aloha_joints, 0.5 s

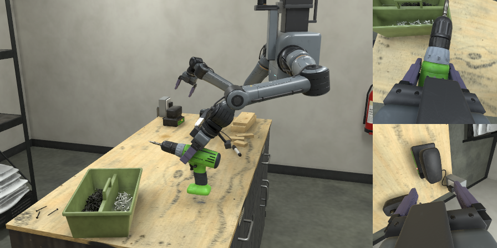R joints 24 19 11 99 39 -103 -122, 559 -497 218, 40 -18 -90, 85 -29 44, 94. L joints -31 87 21 89 -45 9 75, 506 594 201, 59 -16 -79, -25 -97 1, 65. Torso joints 556. Base. Camera 469 1887 712, 3 -96 -29, -100 -3 -1
[-0.533, 1.515, 0.370, 1.547, -0.778, 0.156, 1.304, 0.69, 0.421, 0.324, 0.188, 1.724, 0.672, -1.800, -2.126, 1.00, 0.556, 0.000, 0.000, 0.000]

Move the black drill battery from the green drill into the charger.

[-0.798, 1.677, 0.282, 1.494, -0.412, 0.240, 1.446, 0.59, 0.368, 0.306, 0.198, 1.802, 0.685, -1.762, -2.130, 1.00, 0.557, 0.000, 0.000, 0.000]
